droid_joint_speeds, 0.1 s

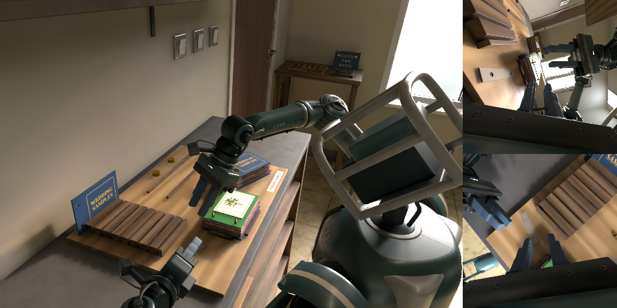R joints 122 9 -97 89 -61 61 -2, 420 128 124, 14 47 -87, 98 -17 7, 30. L joints 106 101 -112 132 -9 36 -28, 356 203 87, 38 -92 -7, -43 -24 87, 16. Torso joints 221. Base. Camera -79 580 625, 59 -66 -47, -73 -68 4

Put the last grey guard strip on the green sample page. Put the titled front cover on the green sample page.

[-0.16, -0.50, 0.16, -0.43, 0.05, 0.13, -0.49, 0.73, 0.15, 0.18, -0.03, -0.38, 0.07, 0.59, -0.76, 0.85, 0.000, 0.000, 0.000, 0.00]
